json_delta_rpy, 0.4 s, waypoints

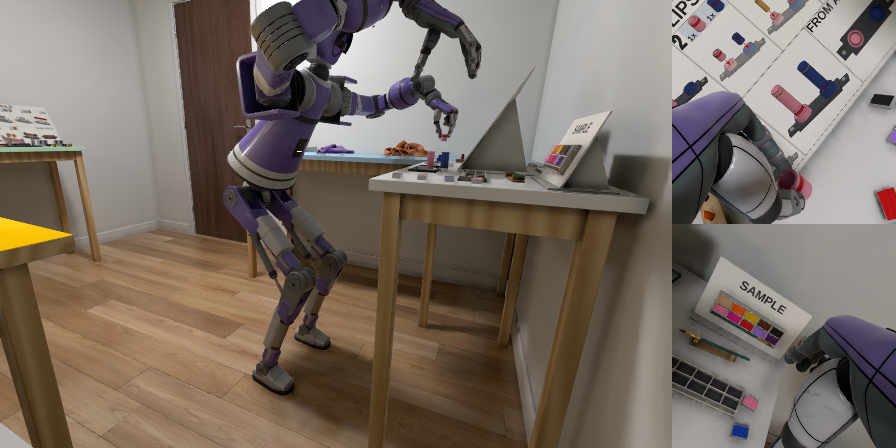R 562 -204 1069, 0 0 -100, 100 0 0, 96, tips 15 -12 123, 21 106 124, 4 106 125, -13 107 122. L 466 353 962, 8 4 -100, -96 29 -6, 9, tips 16 -29 124, 16 -61 125, 7 -45 63, -10 -43 55. Base. Camera 729 -938 929, -48 84 -26, 87 50 2

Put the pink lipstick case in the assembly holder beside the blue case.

{"right": {"position": {"x": 0.0, "y": 0.1, "z": 0.0}, "rotation": {"roll": -0.1, "pitch": 0.0, "yaw": 0.0}}, "left": {"position": {"x": 0.0, "y": 0.2, "z": -0.1}, "grip": 0.00, "thumb": {"thumb_x": 1.3, "thumb_y": -12.1, "thumb_z": -3.1}, "index": {"index_x": 1.7, "index_y": 11.0, "index_z": -3.6}, "middle": {"middle_x": 0.0, "middle_y": 0.5, "middle_z": 0.4}, "ring": {"ring_x": 0.0, "ring_y": 0.0, "ring_z": -0.1}}, "base": {"forward": -6.7, "left": 65.8, "turn_left": -2.6}}
